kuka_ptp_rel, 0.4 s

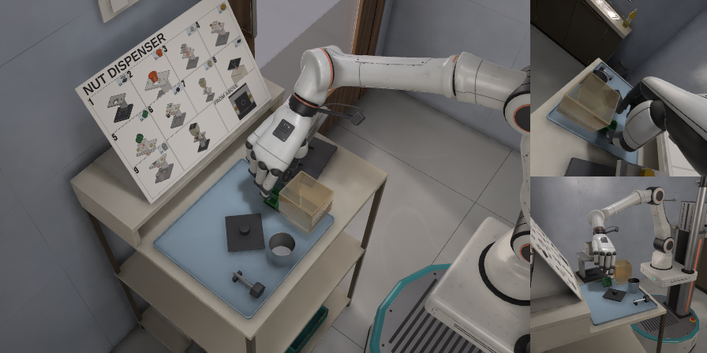R joints -11 16 95 23 76 -121, 583 250 80, 8 6 -100, -2 100 5, 27, tips 21 33 176, 21 100 178, 9 62 105, -14 57 94, -31 55 84. Torso joints 325. Camera 114 838 1138, 38 -45 -81, -76 -65 0

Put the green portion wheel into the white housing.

PTP_REL {A1 -0.01, A2 0.41, A3 0.69, A4 0.72, A5 -1.00, A6 -0.50}
GRIP(24.3)
SET_thumb({thumb_x 0.1, thumb_y 3.2, thumb_z 0.0})
SET_index({index_x 0.1, index_y -3.2, index_z 0.5})
